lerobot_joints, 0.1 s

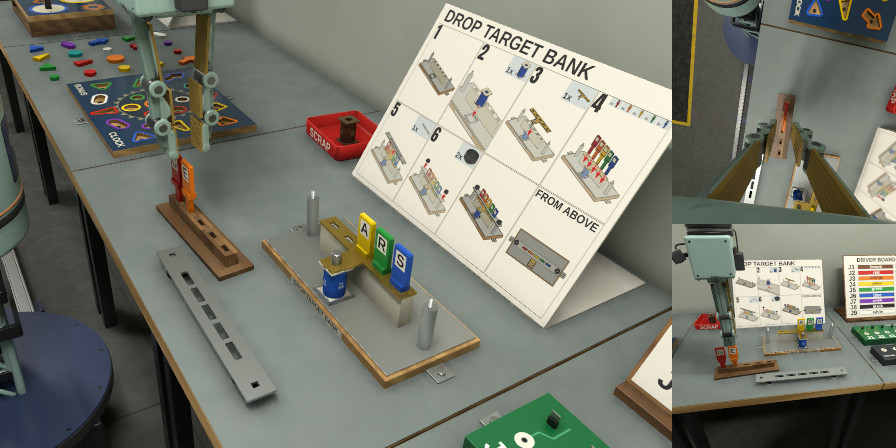R joints 58 24 130 -1 25 28, 320 -470 141, 0 -1 -100, 100 8 0, 30. Torso joints 143. Base. Camera 81 -1218 506, 45 71 -54, 86 -51 6
{"j1.pos": 58.2, "j2.pos": 24.2, "j3.pos": 130.4, "j4.pos": -0.7, "j5.pos": 24.9, "j6.pos": 28.0, "grip.pos": 17, "t1.pos": 143.2, "forward.pos": 0.0, "left.pos": 0.0, "turn_left.pos": 0.0}

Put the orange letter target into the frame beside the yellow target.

{"j1.pos": 58.2, "j2.pos": 25.0, "j3.pos": 130.3, "j4.pos": -0.6, "j5.pos": 24.9, "j6.pos": 27.9, "grip.pos": 17, "t1.pos": 143.2, "forward.pos": 0.0, "left.pos": 0.2, "turn_left.pos": 0.0}
